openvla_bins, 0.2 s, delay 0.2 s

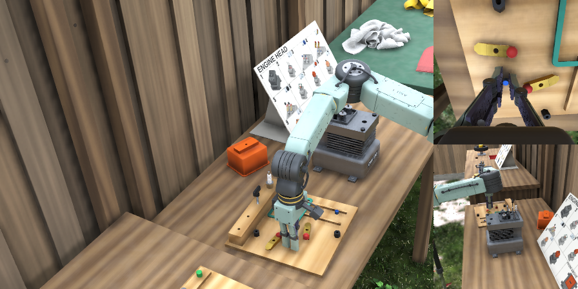R 200 253 1481, 11 82 56, 56 -52 65, 10. Base. Camera 1088, -11 -82 -56

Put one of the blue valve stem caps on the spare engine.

128 116 123 128 128 128 0 128 128 128
